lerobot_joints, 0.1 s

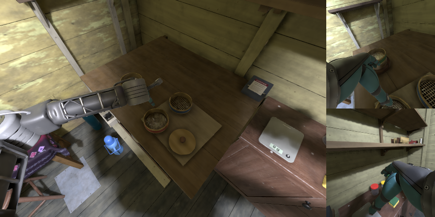R joints 7 119 9 141 -124 104 -27, 426 -448 353, 64 -33 -69, -13 -93 34, 96, tips 15 -12 123, 21 106 124, 4 106 125, -13 107 122. L joints 81 41 -82 106 42 -89 115, 614 155 139, 24 -23 -94, -70 -71 -1, 96, tips 15 12 122, 21 -106 123, 4 -108 124, -13 -109 120. Torso joints 566. Head 9 56. Camera 231 11 619, 56 9 -83, 16 -99 0
{"right_j1.pos": 6.5, "right_j2.pos": 119.1, "right_j3.pos": 9.2, "right_j4.pos": 141.2, "right_j5.pos": -124.2, "right_j6.pos": 104.1, "right_j7.pos": -27.2, "right_grip.pos": 100, "right_thumb_x.pos": 14.9, "right_thumb_y.pos": -12.0, "right_thumb_z.pos": 123.1, "right_index_x.pos": 21.1, "right_index_y.pos": 105.6, "right_index_z.pos": 124.2, "right_middle_x.pos": 3.9, "right_middle_y.pos": 106.3, "right_middle_z.pos": 125.3, "right_ring_x.pos": -12.5, "right_ring_y.pos": 106.7, "right_ring_z.pos": 121.6, "left_j1.pos": 80.6, "left_j2.pos": 41.1, "left_j3.pos": -82.3, "left_j4.pos": 105.9, "left_j5.pos": 42.2, "left_j6.pos": -89.4, "left_j7.pos": 114.9, "left_grip.pos": 100, "left_thumb_x.pos": 15.0, "left_thumb_y.pos": 12.5, "left_thumb_z.pos": 122.3, "left_index_x.pos": 21.4, "left_index_y.pos": -106.2, "left_index_z.pos": 123.4, "left_middle_x.pos": 3.7, "left_middle_y.pos": -107.8, "left_middle_z.pos": 124.3, "left_ring_x.pos": -12.5, "left_ring_y.pos": -109.2, "left_ring_z.pos": 120.0, "t1.pos": 565.9, "pan.pos": 9.0, "tilt.pos": 55.7}

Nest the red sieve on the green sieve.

{"right_j1.pos": 6.5, "right_j2.pos": 119.2, "right_j3.pos": 9.3, "right_j4.pos": 141.2, "right_j5.pos": -124.2, "right_j6.pos": 104.1, "right_j7.pos": -27.2, "right_grip.pos": 100, "right_thumb_x.pos": 14.9, "right_thumb_y.pos": -12.0, "right_thumb_z.pos": 123.1, "right_index_x.pos": 21.1, "right_index_y.pos": 105.6, "right_index_z.pos": 124.3, "right_middle_x.pos": 3.9, "right_middle_y.pos": 106.3, "right_middle_z.pos": 125.3, "right_ring_x.pos": -12.6, "right_ring_y.pos": 106.7, "right_ring_z.pos": 121.6, "left_j1.pos": 80.6, "left_j2.pos": 41.1, "left_j3.pos": -82.4, "left_j4.pos": 105.9, "left_j5.pos": 42.0, "left_j6.pos": -89.4, "left_j7.pos": 114.9, "left_grip.pos": 100, "left_thumb_x.pos": 15.1, "left_thumb_y.pos": 14.7, "left_thumb_z.pos": 121.6, "left_index_x.pos": 21.5, "left_index_y.pos": -107.5, "left_index_z.pos": 122.9, "left_middle_x.pos": 3.7, "left_middle_y.pos": -108.6, "left_middle_z.pos": 124.2, "left_ring_x.pos": -12.5, "left_ring_y.pos": -109.7, "left_ring_z.pos": 120.0, "t1.pos": 565.9, "pan.pos": 9.0, "tilt.pos": 55.7}
